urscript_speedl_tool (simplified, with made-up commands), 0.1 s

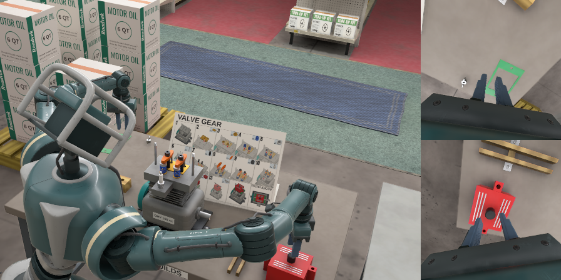R 296 1037 1050, 0 100 0, -7 0 100, 38. L -307 1037 1699, 0 100 -1, -100 0 7, 19. Base. Camera 1165, 3 54 84, 100 -5 0

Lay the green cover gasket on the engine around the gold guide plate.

right: speedl(in_tool([0.000, 0.000, 0.000, 0.00, 0.00, 0.00]), a=5)
right: rq_move(166)
left: speedl(in_tool([-0.114, 0.050, 0.120, 0.04, -0.01, 0.49]), a=5)
left: rq_move(210)
set_base([0.000, 0.000, 0.00])
